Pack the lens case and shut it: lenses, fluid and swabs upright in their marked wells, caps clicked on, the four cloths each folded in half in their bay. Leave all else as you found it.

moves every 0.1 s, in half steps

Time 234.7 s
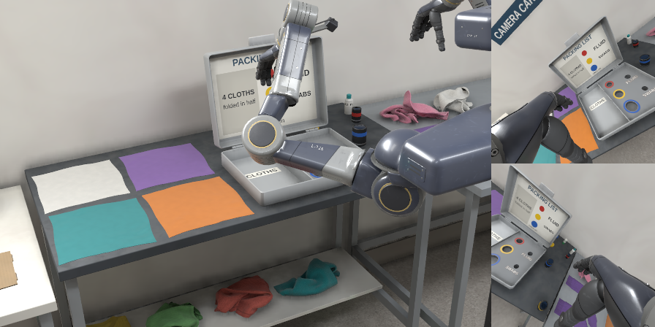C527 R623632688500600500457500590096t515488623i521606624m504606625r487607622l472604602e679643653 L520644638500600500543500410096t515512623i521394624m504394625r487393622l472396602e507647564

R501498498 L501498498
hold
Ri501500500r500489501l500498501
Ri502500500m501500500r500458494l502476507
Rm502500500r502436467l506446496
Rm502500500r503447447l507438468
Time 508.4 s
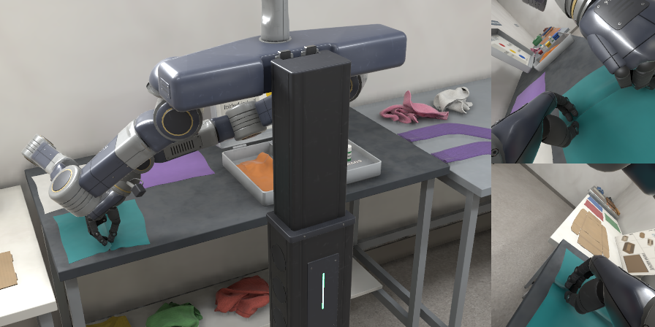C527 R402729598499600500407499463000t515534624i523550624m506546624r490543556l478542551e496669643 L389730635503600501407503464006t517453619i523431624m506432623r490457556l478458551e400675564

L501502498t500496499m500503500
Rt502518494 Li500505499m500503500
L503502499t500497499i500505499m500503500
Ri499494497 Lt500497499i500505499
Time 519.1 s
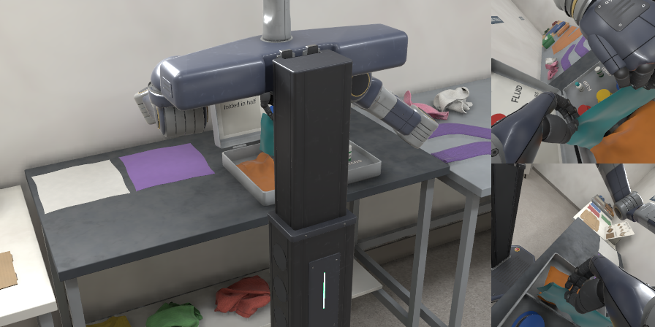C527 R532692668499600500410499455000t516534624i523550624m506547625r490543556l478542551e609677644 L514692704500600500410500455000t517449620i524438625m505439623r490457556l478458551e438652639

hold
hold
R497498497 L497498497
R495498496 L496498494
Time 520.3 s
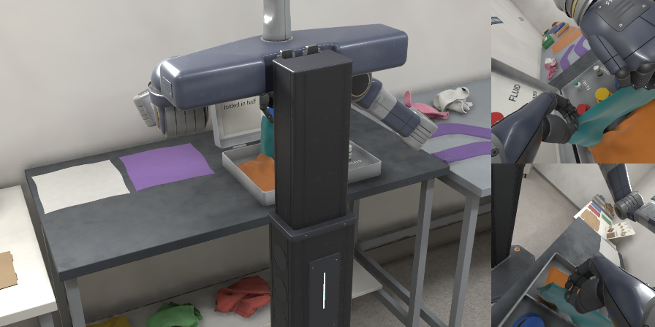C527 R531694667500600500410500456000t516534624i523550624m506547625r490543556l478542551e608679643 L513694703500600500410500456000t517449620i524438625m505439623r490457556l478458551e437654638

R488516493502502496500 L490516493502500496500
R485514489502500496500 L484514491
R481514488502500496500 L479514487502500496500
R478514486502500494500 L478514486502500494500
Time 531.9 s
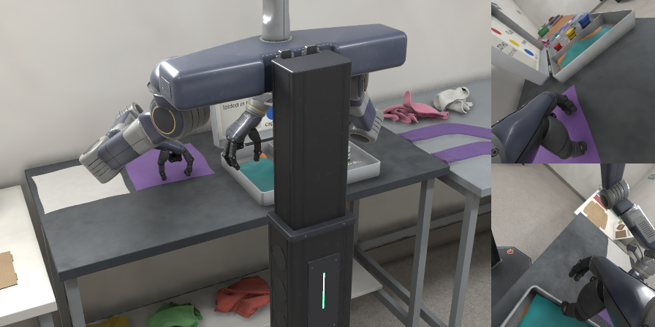C527 R494702650510599505410511457048t515516624i524578625m507578625r490540566l478539559e579684666 L439729686500600500410500457059t515490625i524416625m507416625r490460566l479461560e408674602

L501506498
L502508496m499500500
L502508494
L504508491
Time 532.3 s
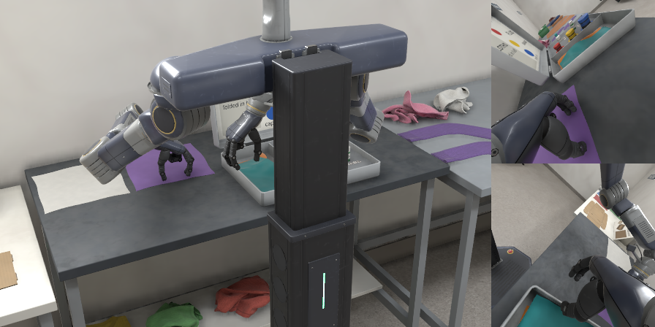C527 R494702650510599505410511457048t515516624i524578625m507578625r490540566l478539559e579684666 L439729686500600501410500457059t514490625i523417625m506416625r490460566l479461560e409675602

L506506485
L509506478t502500499
L512508472
L514506467i501499500
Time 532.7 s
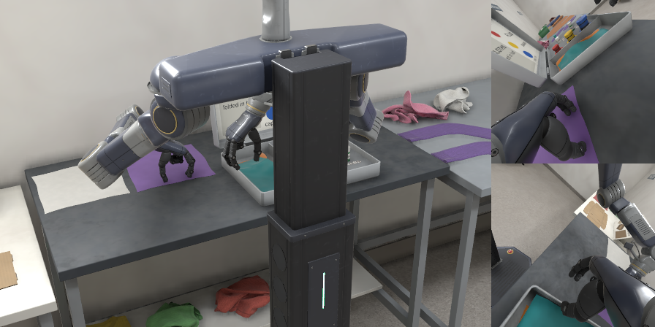C527 R494702650510599504410511457048t515516624i524578625m507578625r490540566l478539559e579684666 L441729683500600501410501456059t514490624i523416625m505416625r490460566l479461560e408676598

L516506463t502501500m501500500
L517506464
L518506462m502500501
L520506458
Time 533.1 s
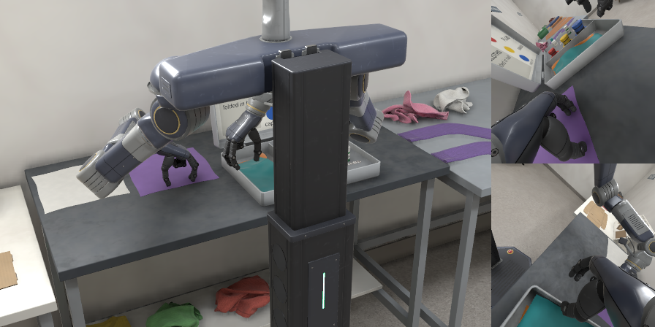C527 R494702650510599504410511457048t515516624i524578625m507578625r490540566l478539559e579684666 L444729676500600501410501456060t515491624i523416625m506416625r490460566l479461560e408679592

L521506455t501500501
L521508455i501500500
L521506455t500500501
L521506455m501499500
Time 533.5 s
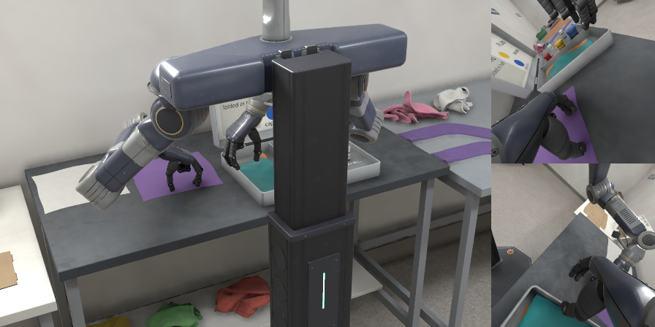C527 R494702650510599504410511457048t515516624i524578625m507578625r490540566l478539559e579684666 L448729668500600501410501456059t513491625i524416625m506417625r490460566l479461560e409683585

L521506457t503500500m501498500
L520506458
L518506462
L517506464t504500500m501499501
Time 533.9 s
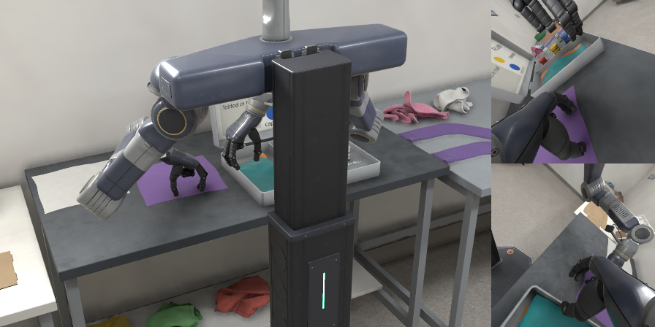C527 R494702650510599504410511457048t515516624i524578625m507578625r490540566l478539559e579684666 L451729661500600501410500456060t513490624i524416625m507416625r490460566l479461560e410686578

L516506468
L514506471t504500500
L512506477t504500500
L509506480
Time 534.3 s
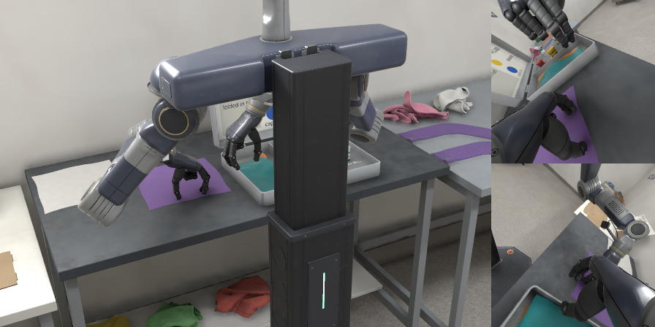C527 R494702650510599504410511457048t515516624i524578625m507578625r490540566l478539559e579684666 L453729656500600501410501456060t516490624i524416625m506416625r490460566l479461560e412688574

L507506483
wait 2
Lt502500500
hold
Li500500501
R497498497499500502500t500499500i500501500m500501500 L503500493i499500501
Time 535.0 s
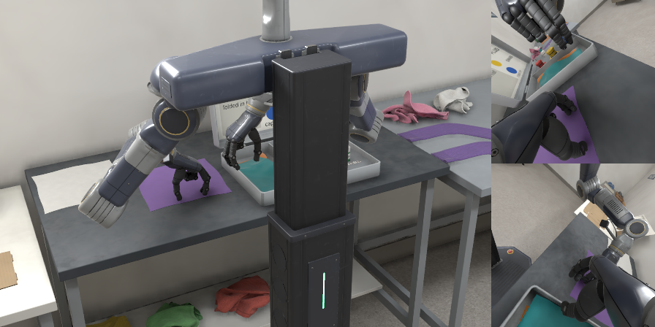C527 R494702650510599504410511457048t515516624i524578625m507578625r490540566l478539559e579684666 L454729655500600501410501456060t516490624i524416626m506416625r490460566l479461560e412688572

R490498493 L505492493
R480500491499500502500t500498500i500502500m500502500 L503482497497502501500t499500500
R473502493498500504500 L498474504t498500500i500500499m499500499
R467504495498502506500t500497500i500503500m500503500 L495474513m499501499
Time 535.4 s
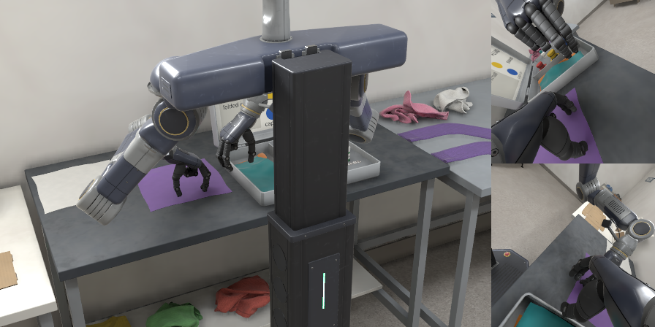C527 R489702648508600503410508457051t515514624i524580625m507580625r490540566l478539559e575684667 L454725656500600499410500457060t516491624i523416626m507415625r490460566l479461560e411687574

R465504496500502506500m500502500 L491476522
R464506498t500498500e476496511 L489480530t499500500
R463508500498502504500e475494513 L487486536
R464510504t500498500i500501500m500501500 L484492539500502500500
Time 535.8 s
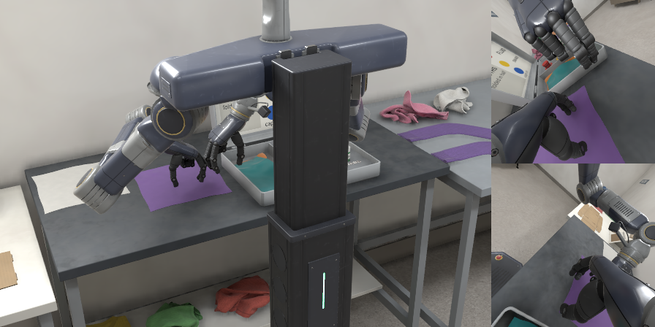C527 R480703648505600502409505458055t515512624i524582625m507582625r490540566l478539559e570684669 L451721663500600499409499458060t515491624i523416625m506416625r490460566l479461560e408683581

R464512509498502504500 L484496537
R463516510i500502500m500502500 L487498536500502500500
R465516511498502504500 L484500537502502501500
R467516512500502504500t500499500 L484498539502502501500
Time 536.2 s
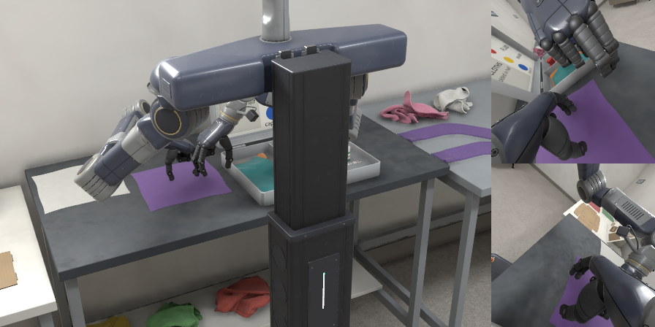C527 R472707651503600501409503459058t515510624i524584625m507583625r490540566l478539559e565684670 L447721672500600499409499459060t515491624i523416625m506416625r490460566l479461560e407680589

R467518510500502504500 L484500539500502500500e497478538
R466518509498502504500 L484500539500502500500e497476538
R467518512499502502500 L484500539502502501500
R466518514501502503500 L484498537502504501500
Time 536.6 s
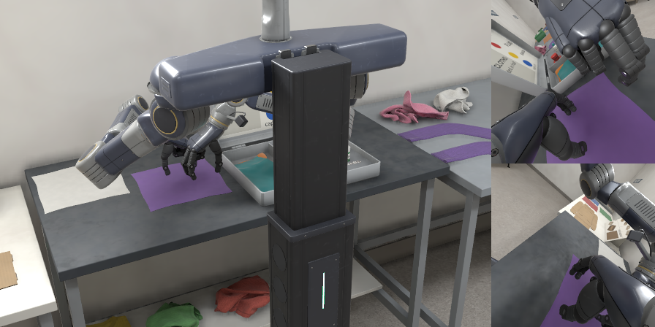C527 R464711654501600500408501460059t515510624i524584625m507584625r490540566l478539559e560684670 L443722681500600499408499461060t515491624i523416625m506416625r490460566l479461560e407676598

R466518514501504503500 L484498537
R467520512 L485500535500502500500
R469520513499502502500 L486500533500502500500
R470522514 L489500532
